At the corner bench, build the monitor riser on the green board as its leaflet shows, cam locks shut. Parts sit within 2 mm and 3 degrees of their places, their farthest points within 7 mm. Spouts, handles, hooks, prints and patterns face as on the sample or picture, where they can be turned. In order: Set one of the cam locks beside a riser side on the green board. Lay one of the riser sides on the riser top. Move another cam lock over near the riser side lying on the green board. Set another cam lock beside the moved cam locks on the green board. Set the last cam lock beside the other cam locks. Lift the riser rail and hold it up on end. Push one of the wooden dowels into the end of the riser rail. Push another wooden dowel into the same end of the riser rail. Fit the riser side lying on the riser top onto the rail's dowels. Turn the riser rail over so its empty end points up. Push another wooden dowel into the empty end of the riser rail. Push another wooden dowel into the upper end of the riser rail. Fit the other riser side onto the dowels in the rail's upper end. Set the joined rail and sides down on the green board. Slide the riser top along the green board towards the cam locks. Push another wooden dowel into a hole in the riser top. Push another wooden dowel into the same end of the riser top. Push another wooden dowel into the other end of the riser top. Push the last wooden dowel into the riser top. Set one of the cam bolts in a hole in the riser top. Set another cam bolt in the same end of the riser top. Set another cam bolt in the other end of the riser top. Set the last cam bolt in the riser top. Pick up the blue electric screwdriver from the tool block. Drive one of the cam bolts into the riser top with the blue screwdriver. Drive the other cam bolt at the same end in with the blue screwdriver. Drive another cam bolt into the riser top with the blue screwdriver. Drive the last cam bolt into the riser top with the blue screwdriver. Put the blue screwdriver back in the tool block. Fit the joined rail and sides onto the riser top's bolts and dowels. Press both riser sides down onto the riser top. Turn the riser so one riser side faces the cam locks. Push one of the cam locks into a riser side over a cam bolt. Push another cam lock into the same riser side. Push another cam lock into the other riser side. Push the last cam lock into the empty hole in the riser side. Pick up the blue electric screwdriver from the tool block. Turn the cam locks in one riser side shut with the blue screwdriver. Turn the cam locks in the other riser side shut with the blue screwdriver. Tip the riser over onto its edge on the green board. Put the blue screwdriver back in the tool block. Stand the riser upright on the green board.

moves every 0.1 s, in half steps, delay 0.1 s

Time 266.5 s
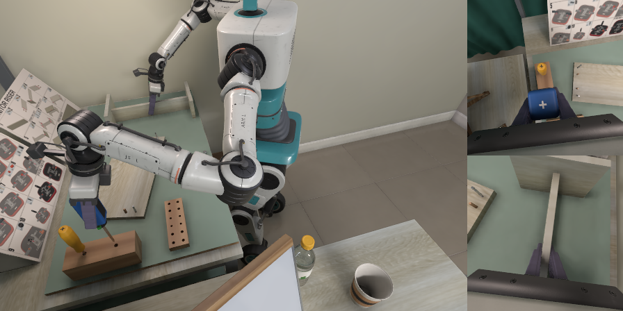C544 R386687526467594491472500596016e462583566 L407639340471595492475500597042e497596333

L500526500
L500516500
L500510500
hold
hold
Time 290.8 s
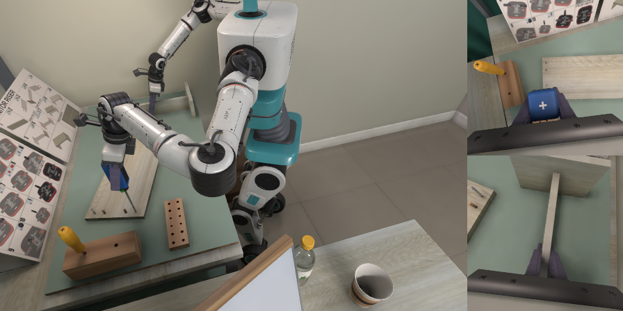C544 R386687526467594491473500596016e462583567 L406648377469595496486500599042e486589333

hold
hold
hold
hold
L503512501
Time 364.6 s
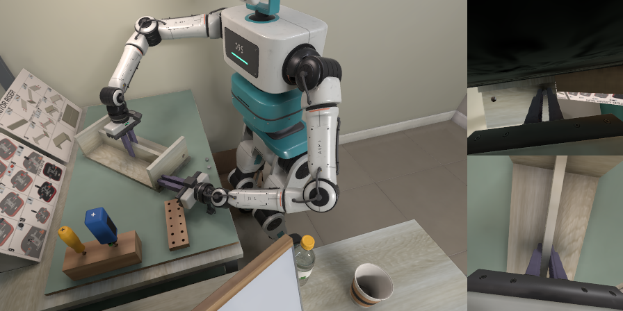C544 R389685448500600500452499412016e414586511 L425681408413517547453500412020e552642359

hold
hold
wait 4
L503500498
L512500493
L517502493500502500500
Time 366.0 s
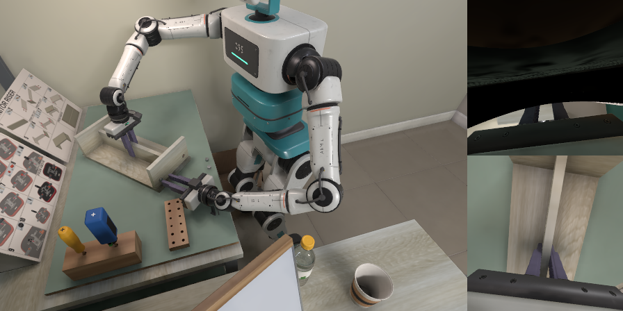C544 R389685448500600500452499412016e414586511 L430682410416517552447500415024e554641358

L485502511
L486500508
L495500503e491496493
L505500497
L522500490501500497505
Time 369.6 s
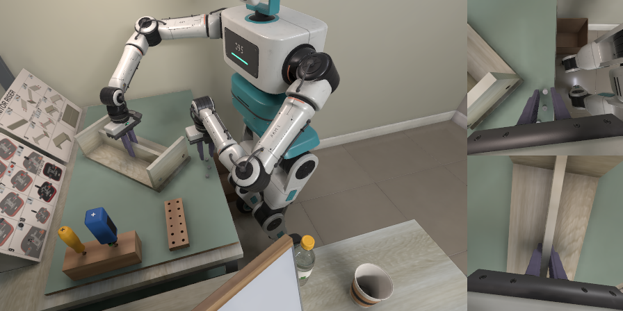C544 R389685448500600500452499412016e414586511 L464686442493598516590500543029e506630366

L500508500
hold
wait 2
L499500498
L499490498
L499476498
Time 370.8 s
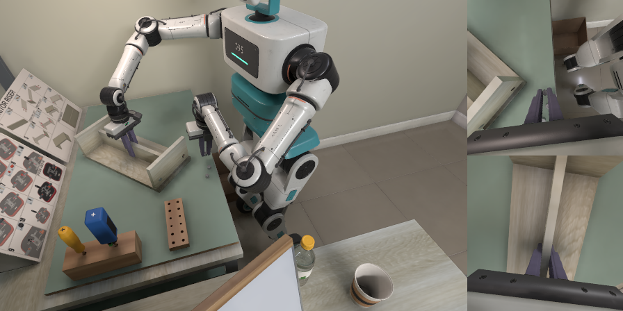C544 R389685448500600500452499412016e414586511 L463681441486597518595508531012e507628363

L484502496499562547500
L484502496494562550500
L483502494491560552500
L483502494486558555500
L484502493481556555500
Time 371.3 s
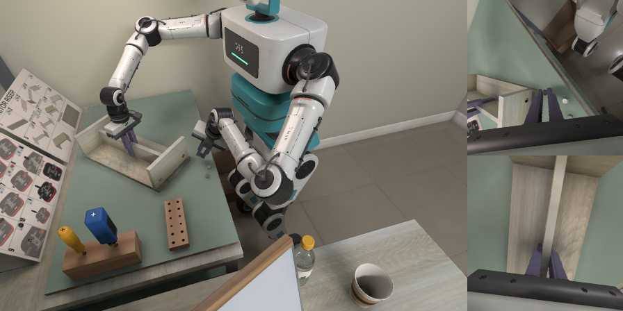C544 R389685448500600500452499412016e414586511 L458681440456584532579553470012e522623349

L485500495479552556500
L485500495476550558500
L484498493472546558500
L483498491470542559500
L484498493466538561500
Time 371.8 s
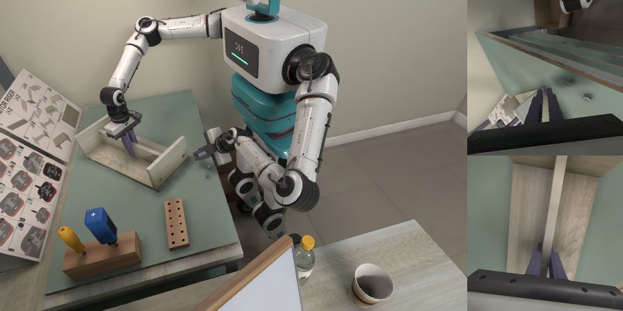C544 R389685448500600500452499412016e414586511 L454681438435564541525569432012e531623345

L484498493463534563500
L484496493463530563500
L486496492464524561500
L490496494467518554500
L491494493470512548500e562544535
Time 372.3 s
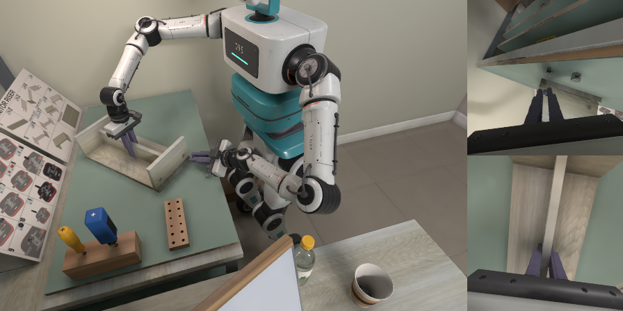C544 R389685448500600500452499412016e414586511 L450681436418534547464533413012e549632349

L491494493473510541500e567548544
L494498494477506532500e549536536
L498500497484504523500e519518521
L497498499492502514500
hold
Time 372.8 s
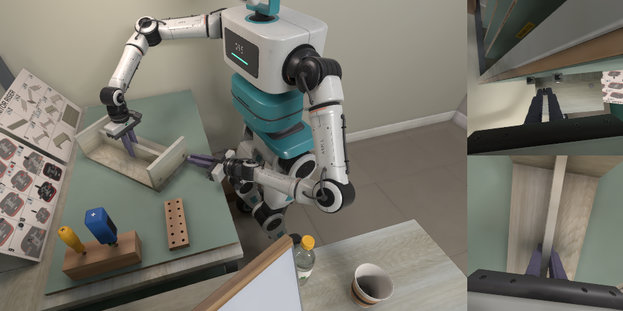C544 R389685448500600500452499412016e414586511 L449680435414519547452502412012e559640356

L500498500498500501500
hold
L500500500
hold
L497500502
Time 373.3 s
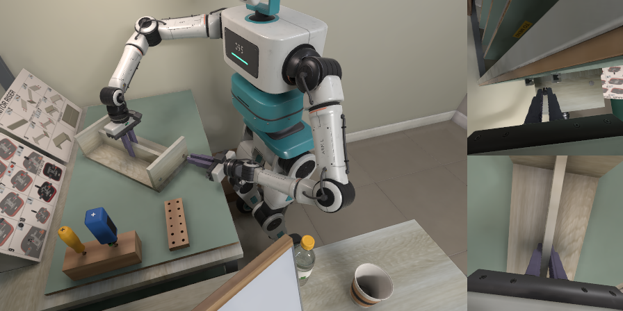C544 R389685448500600500452499412016e414586511 L449680435414518547452500412012e559640357

L490502503
L483502507
L479502512
L479502512500502500500
L480502509
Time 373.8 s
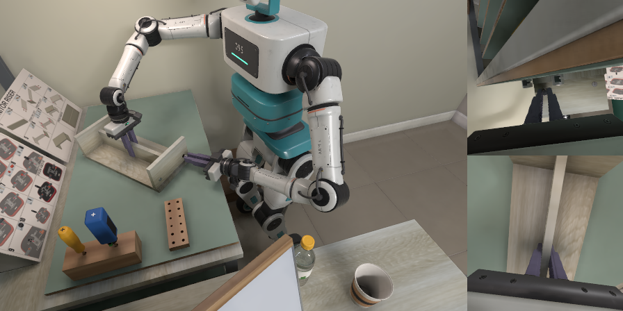C544 R389685448500600500452499412016e414586511 L445681437414518547452500412012e556642358

L485502506
L490502506
L493500504
L494500501
hold
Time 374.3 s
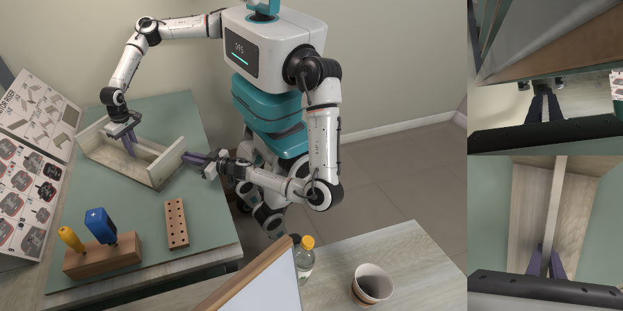C544 R389685448500600500452499412016e414586511 L442681439414517548451500413012e554644360

hold
L500500500
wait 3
L498500501500500500512
L497500502
L494500501
hold
L492500498
hold
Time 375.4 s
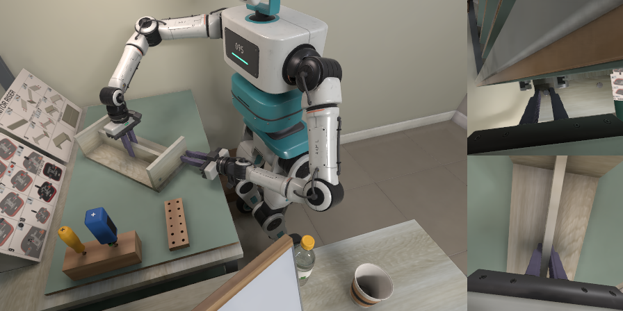C544 R389685448500600500452499412016e414586511 L442681439414517548451500413024e554644360

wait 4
L495500496
L502500492
L509502488500498500500
L511506484500496500500
L503508482500494500500
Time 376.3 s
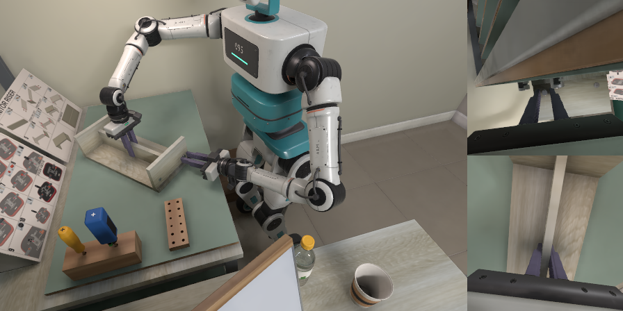C544 R389685448500600500452499412016e414586511 L443681437413517547452500412024e555643360

L493510481500492500500
L486510487500492500500
L483506498500494500500
L482502506
R504504500502498499500 L485502506
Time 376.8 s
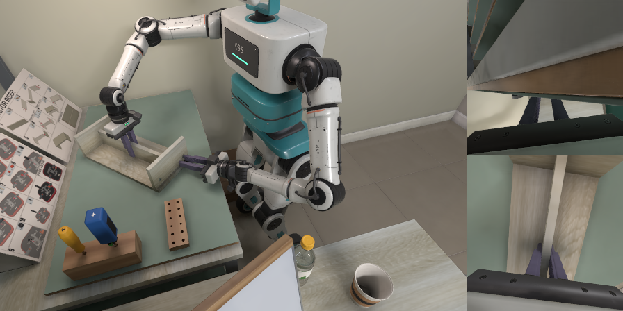C544 R389685448500600500452499412016e414586511 L441683435411517542458500409024e555644361

hold
L499500498
L513500490499500498506
L534502478498500497500
L544502472495498491500e532472472
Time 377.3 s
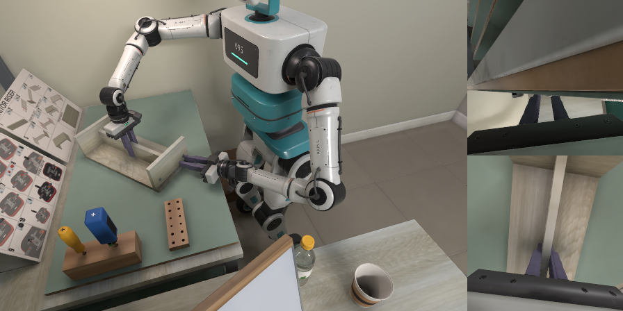C544 R389685448500600500452499412016e414586511 L442683433411518542457500410024e555644361

R504500502 L533500481492500486500e510468466
R504496502 L521502488487502482500e484462461
R503492501 L517504490486502480500
R503482501 L519504489484502477500
R503468501502500499500 L521504485482502469500
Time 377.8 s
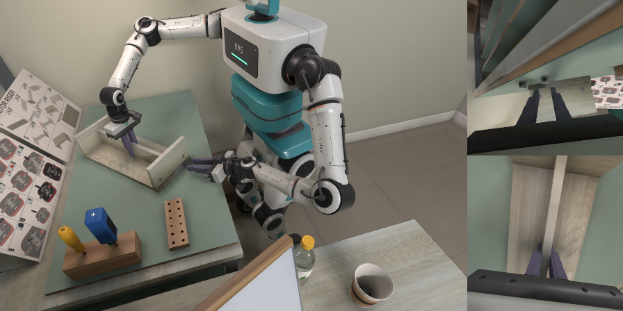C544 R389685448500600500452500412016e414586511 L450683429415536540457497410030e556635351

R500454500500504500500 L527506482478502462500
R498454497498518501500 L532508479473504458500
R502462499499534498500 L537508476470506453500
R502472499499552498500 L540506477470506448500
R500482500498566501500 L543504475470508448500
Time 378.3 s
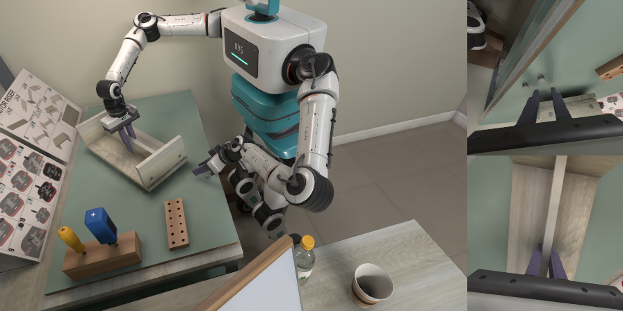C544 R389677448501600500431501428016e414581513 L459685422442577527451493413030e530610340

R500490500500574500500 L547502470471508447500
R502490499499572498500 L554496466471508447500
R503488498497570499500 L572488453471508447500
R500488500498572501500e501484502 L590480440474508448500
R502488499500574500500 L580478446481506460500
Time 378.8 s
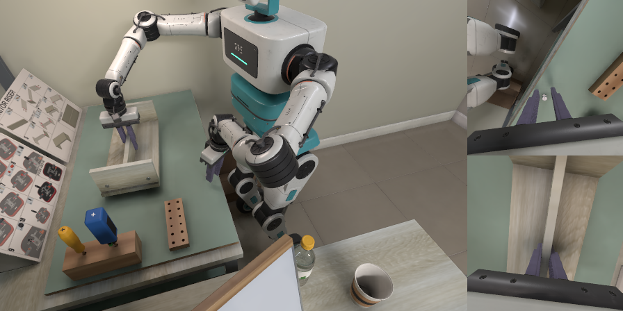C544 R389677448500600500401500486016e414581513 L475684412483598508442496419030e515593342

R503488498500574500500 L555484463488502475500
R503490501500572500500 L530492480494500485500
R501488502500572500500
R500488500500574500500
R501488497500574500500
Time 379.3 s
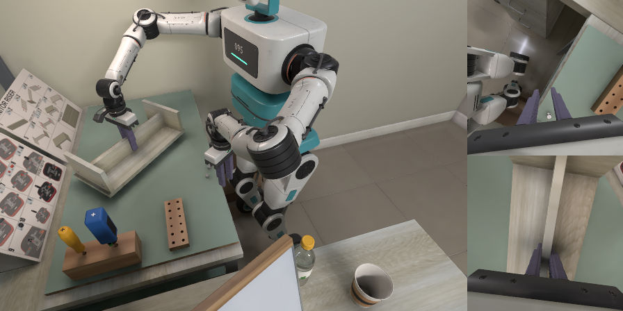C544 R389677448500600500418500557016e415579512 L485681404500600500440500420030e515586341

R502488499500574500500e502486499
R503488501500574500500e502484499
R501488502500574500500e502484499
R502490499500574500500
R502490499500574500500
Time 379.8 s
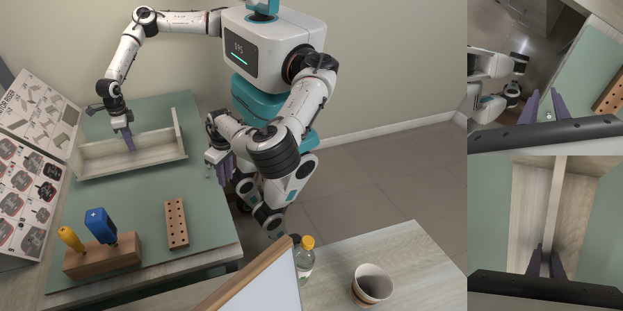C544 R389677448500600500480500598016e415577511 L485681405500600500440500420030e515586341

R502488499500574500500
R501492502500566500500
R502498499500552500500
R503508501500532500500e499514505
R502516499500514500500e499522505
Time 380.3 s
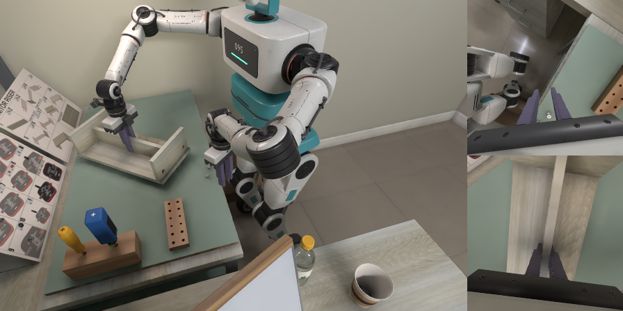C544 R389678448500600500542500591016e415576509 L485681405500600500440500420030e515586341

R501522502
R502520499498502501500
R502512499498502501500
R502504499
R500504500
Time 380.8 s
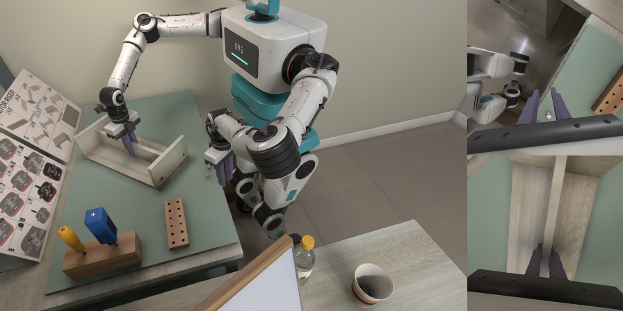C544 R389685448500600500546500589016e415581509 L485681405500600500440500420030e515586341

hold
hold
L485502511498494497500
L467506524496486493500
L441508542494474485500
L426512555492464482500
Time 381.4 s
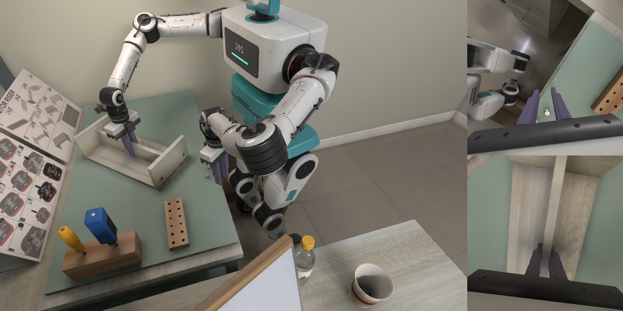C544 R389685448500600500546500589016e415582508 L480682408505600498447501415030e509587344

L432520554491466484500
L450528541492476491500
L473528521495486496500
L490524506499496498470
L497514499
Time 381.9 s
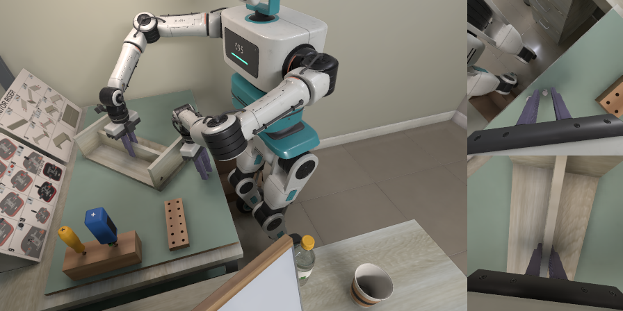C544 R389685448500600500546500589016e415581508 L466688419517598494468500405030e490594362

hold
hold
hold
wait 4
L500498500
L500490500
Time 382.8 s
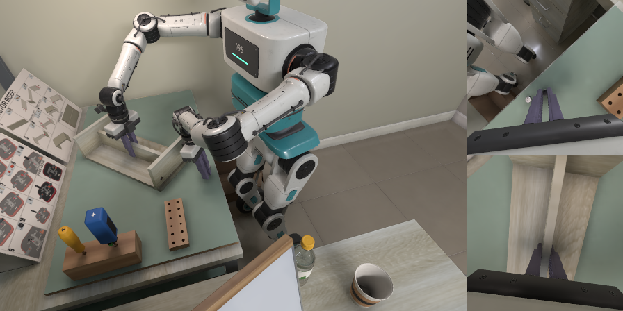C544 R389685448500600500546500589016e415582508 L466689419517598494467500406012e490595362

L497472499501500502500
L495456499503500505500
L488464495508500514500
L476482491512502525500
L462498487520504539500
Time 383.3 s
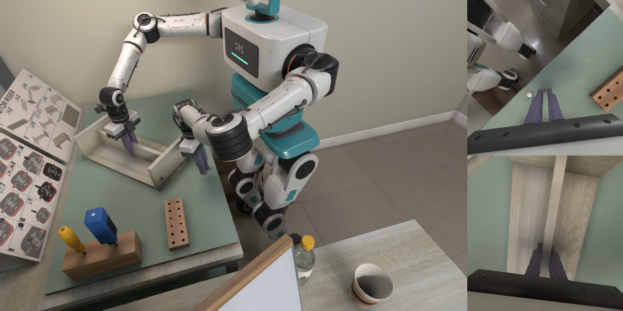C544 R389685448500600500546500589016e415582508 L464681418508600498467501406012e493591358

L455506487526504548500
L454506485526504552500
L454504485527506554500
L452502486525506555500
L453500483525504555500
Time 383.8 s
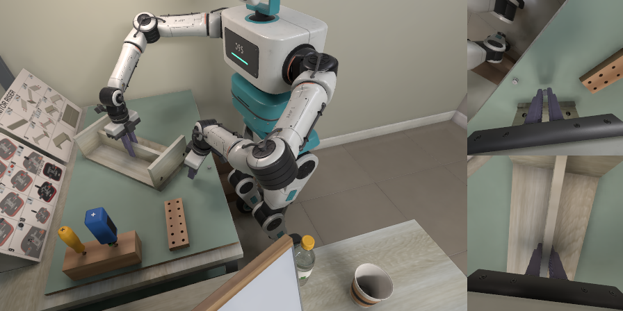C544 R389685448500600500546500589016e415582509 L451682413459588524460506409012e520598340

L455498482525502555500
L457496481523502556500
L462496483519502549500
L468498484517502541500
L469496486516502539500
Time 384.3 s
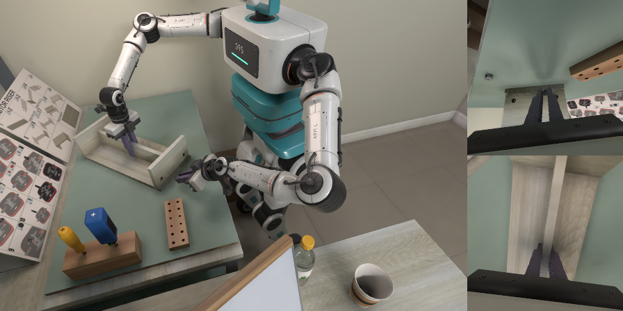C544 R389685448500600500546500589016e415582509 L441681409428557539455505411012e541612338

L473496486516500539500
L475496485515500538500
L478498485513498534500
L484500489509498527500
L488498491507498519500
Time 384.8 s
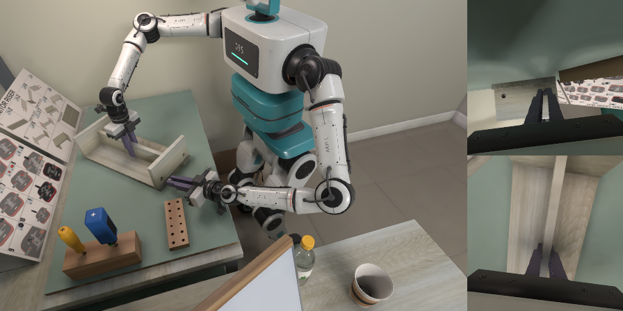C544 R389685448500600500546500589016e415582509 L434680406414521546453500412012e559638354

hold
hold
L500500500
hold
L498500501
L495500503
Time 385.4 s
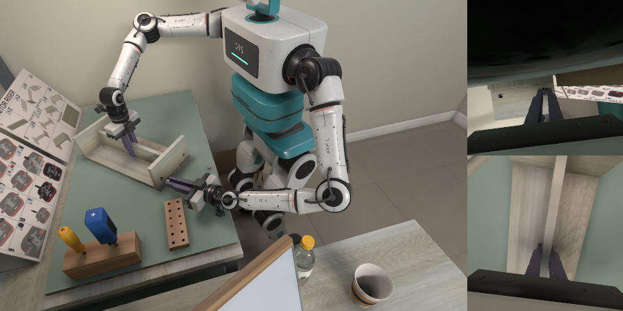C544 R389685448500600500546500589016e415582508 L433680405413517546454500411012e559640357

L490502506
L483504510500498500500
L480502514
L482502513
L484502509
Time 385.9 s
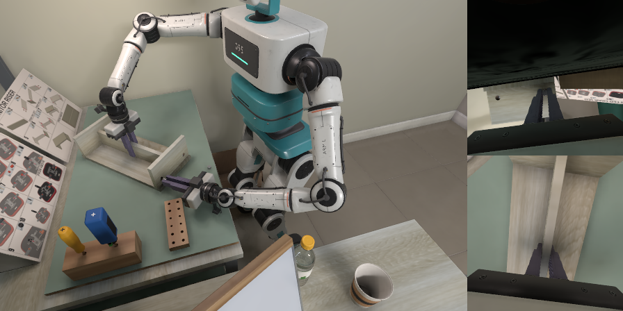C544 R389685448500600500546500589016e415582508 L429680408412517545454500411012e557642358

L487502505
L490500506
L493500504
hold
hold
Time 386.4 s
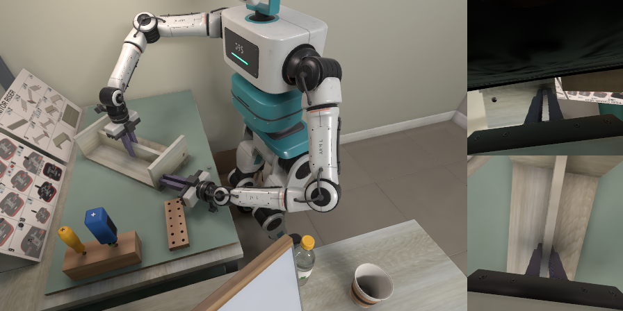C544 R389685448500600500546500589016e415582508 L426681409412517545454500411012e553643359

hold
L498500501500500500512
hold
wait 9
L507502496
L515502494
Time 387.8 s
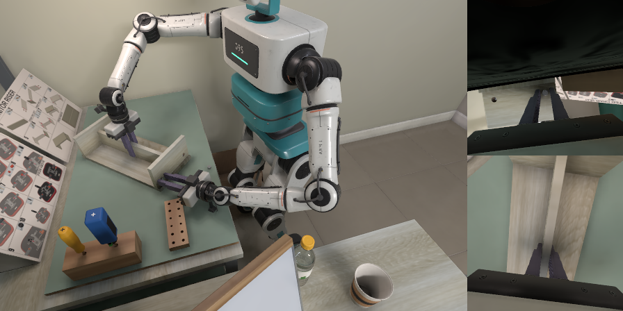C544 R389685448500600500546500589016e415582508 L426681409412517545454500411024e554643359

L519502496500502500500
L518506503500506500500
L513510511500508500500
L507512517500508500500
L498508517502506499500
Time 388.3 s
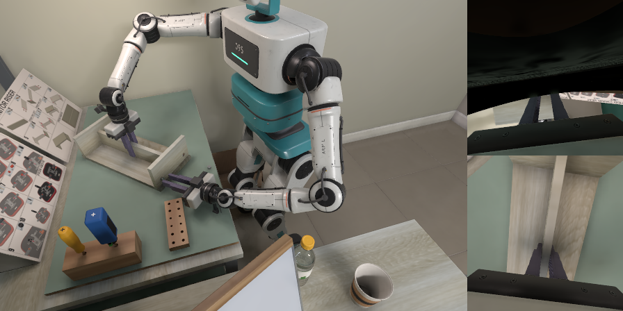C544 R389685448500600500546500589016e415582508 L431682409414517548451500413024e556642358

L487502514500504500500
L485500511
L488500507
L498500504
L510500497500500500505
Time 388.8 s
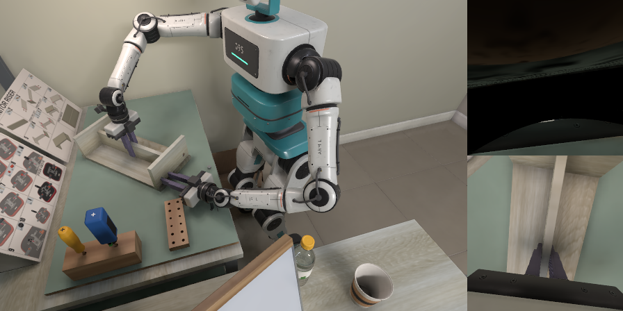C544 R389685448500600500546500589016e415582509 L428683413416517551449500414024e552643359

L527500487501500497500
L543502479499500494500
L544504493494502482500
L537504511491502468500
L529502518489498462500
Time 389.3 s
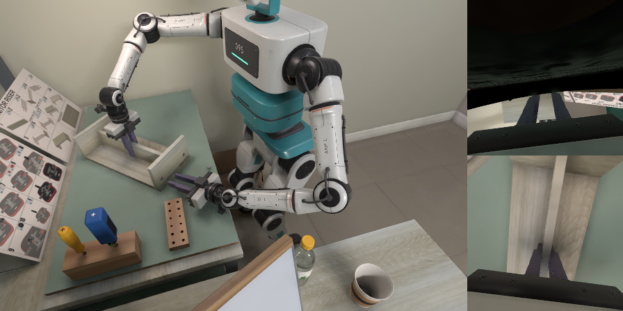C544 R389685448500600500546500589016e415582508 L437683411417524551448502414029e557637354

L526504517488498463500e431408438
L523506516487498461500e425416456
L528508521485496455500e413416470
L535508528483496447500e395412483
L539508528478496443500e384418500
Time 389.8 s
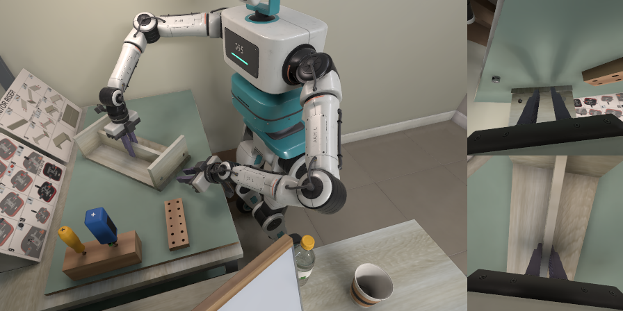C544 R389685448500600500546500589016e415582508 L444684416431558544453510412029e540614339

L541506527478494443500e382428520
L541502527477492444500e382436536
L541500527475492445500
L541498527475490445500
L541494527473490446500
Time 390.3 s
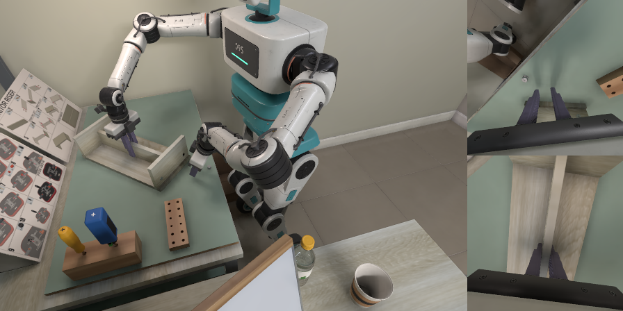C544 R389685448500600500546500589016e415582508 L456685423469592524466513407029e509596345

L541494527472490449500
L540492525474490452500
L533492520479492464500
L521494513487494478500
L511498507494496490500
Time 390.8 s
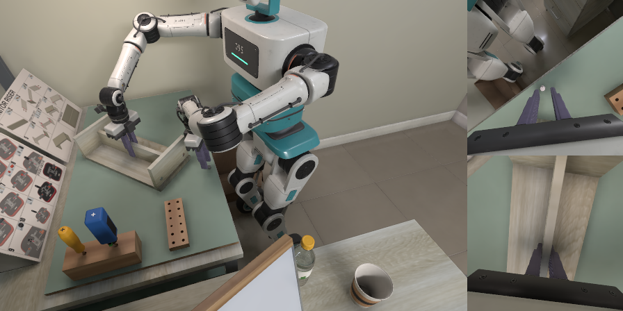C544 R389685448500600500546500589016e415582508 L466683430512599499478502402029e487591366

hold
L500500500
hold
hold
L498506501
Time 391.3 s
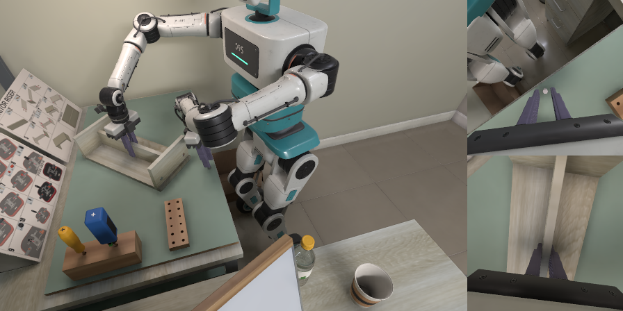C544 R389685448500600500546500589016e415582509 L468683430517599497480500402029e485591368

L499514498499500498500
L499524498
L500528500500500500470
L500522500
L500512500
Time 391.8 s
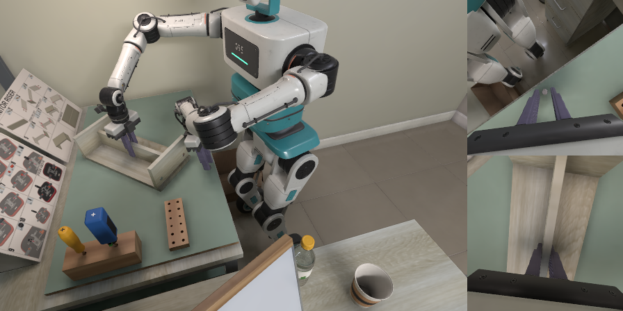C544 R389685448500600500546500589016e415582509 L467688430517598496480500402029e485594369

L499504498
hold
hold
hold
L500490500
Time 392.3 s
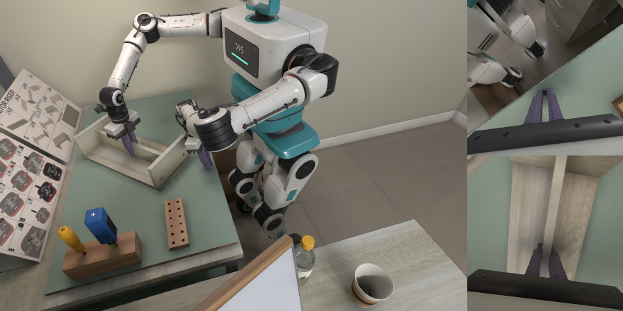C544 R389685448500600500546500589016e415582508 L467689430517598496480500402012e485595369

L500478500
L498466501502502503500
L495460503504502507500
L489472504511502519500
L482492506519506533500
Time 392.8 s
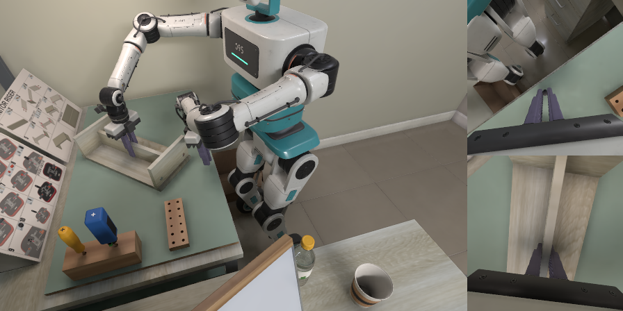C544 R389685448500600500546500589016e415582509 L466681431512599499479501402012e486591367

L479504508523508542500
L476508510523508547500
L474506511523508551500
L474502511524508553500
L474500511521508552500
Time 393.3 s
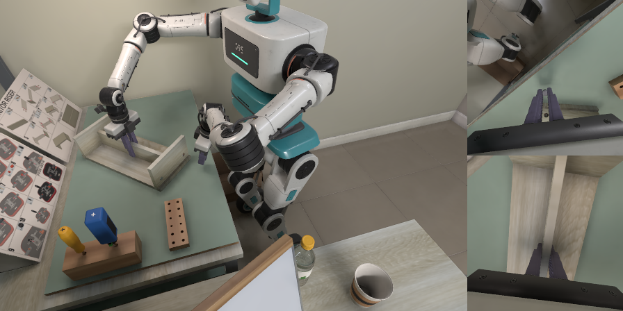C544 R389685448500600500546500589016e415582509 L460682433470593520469510405012e499594353

L473500509520508553500
L473498509521506555500
L475494508519506556500
L478494506516504555500
L479494503516502551500
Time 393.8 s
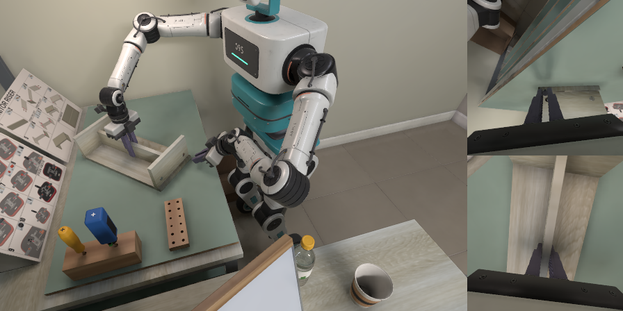C544 R389685448500600500546500589016e415582509 L453681436429558539457509410012e529618344

L482494501514502547500
L485494502510502541500
L488494503510500536500e584566541
L489496502508500530500e576560546
L495500499505500525500e549540536
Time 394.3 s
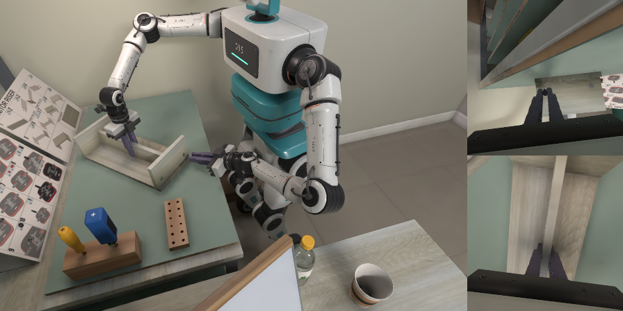C544 R389685448500600500546500589016e415582509 L450680436414525545454502411012e552636352

L496498500503500517500
hold
hold
hold
L497500502
L491500505
